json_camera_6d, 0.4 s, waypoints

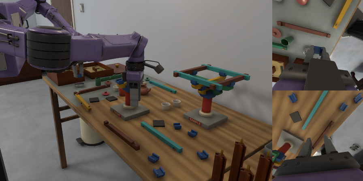R -2 37 864, 0 93 37, -16 36 -92, 42. L -336 -92 1338, 0 93 37, -76 24 -61, 27. Base. Camera 1304, 0 -93 -36
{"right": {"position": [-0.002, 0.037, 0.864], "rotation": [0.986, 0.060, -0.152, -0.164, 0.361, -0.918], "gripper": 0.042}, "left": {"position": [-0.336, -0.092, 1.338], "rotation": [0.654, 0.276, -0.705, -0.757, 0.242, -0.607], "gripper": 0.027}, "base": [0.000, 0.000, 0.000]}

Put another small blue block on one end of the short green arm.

{"right": {"position": [0.042, 0.116, 0.772], "rotation": [0.798, 0.221, -0.560, -0.603, 0.290, -0.744], "gripper": 0.045}, "left": {"position": [-0.225, -0.104, 1.234], "rotation": [0.623, 0.282, -0.730, -0.782, 0.231, -0.578], "gripper": 0.018}, "base": [0.000, 0.000, 0.000]}
